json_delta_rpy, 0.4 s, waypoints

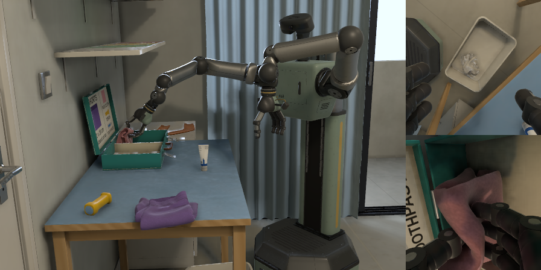R 738 -509 859, 51 -38 -77, -62 46 -64, 7, tips 0 -10 144, 23 7 144, 0 14 147, -23 7 145. L 499 213 951, 1 0 -100, 100 0 1, 89, tips 0 54 145, 23 -53 147, 0 -52 147, -23 -53 147. Base. Camera 1671 1380 1352, -57 -78 -24, -80 60 -3

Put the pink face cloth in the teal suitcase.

{"right": {"position": {"x": -13.3, "y": 9.7, "z": -17.0}, "rotation": {"roll": 0.0, "pitch": 0.0, "yaw": 0.1}, "grip": 0.00, "thumb": {"thumb_x": 0.0, "thumb_y": 11.1, "thumb_z": -5.2}, "index": {"index_x": 0.0, "index_y": -2.0, "index_z": -0.7}, "middle": {"middle_x": 0.0, "middle_y": -10.1, "middle_z": -3.1}, "ring": {"ring_x": 0.0, "ring_y": -3.4, "ring_z": -1.5}}, "left": {"position": {"x": 0.0, "y": -0.1, "z": 0.0}, "rotation": {"roll": -0.1, "pitch": 0.0, "yaw": 0.0}, "thumb": {"thumb_x": 0.0, "thumb_y": 0.0, "thumb_z": -0.2}, "index": {"index_x": 0.0, "index_y": 0.7, "index_z": -0.7}, "middle": {"middle_x": 0.0, "middle_y": -0.4, "middle_z": 0.0}, "ring": {"ring_x": 0.0, "ring_y": 0.3, "ring_z": 0.1}}}
